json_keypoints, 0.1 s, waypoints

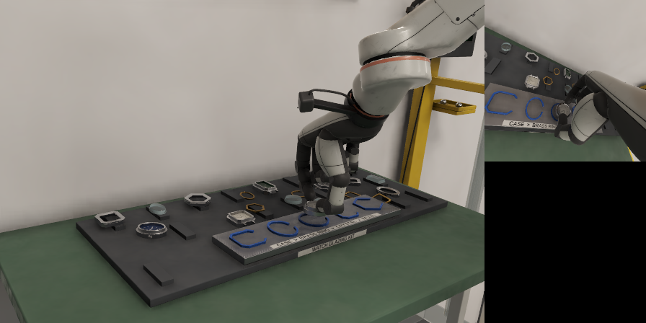R 478 406 50, 0 0 -100, 100 0 0, 17, tips 25 40 155, 24 91 157, 9 64 89, -14 61 79, -31 59 72. Base. Camera -233 758 370, 91 -28 -30, -28 -96 5
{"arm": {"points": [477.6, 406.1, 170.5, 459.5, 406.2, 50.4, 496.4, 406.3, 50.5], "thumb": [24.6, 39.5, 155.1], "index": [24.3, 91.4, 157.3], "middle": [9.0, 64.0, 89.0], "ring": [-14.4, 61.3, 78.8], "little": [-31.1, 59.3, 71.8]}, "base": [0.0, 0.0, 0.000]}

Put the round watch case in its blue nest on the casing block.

{"arm": {"points": [476.9, 404.4, 167.5, 467.3, 405.0, 47.4, 488.3, 405.1, 47.6], "thumb": [25.9, 49.6, 151.1], "index": [25.6, 82.4, 153.0], "middle": [9.0, 64.0, 89.1], "ring": [-14.6, 61.8, 78.1], "little": [-30.4, 59.3, 71.9]}}
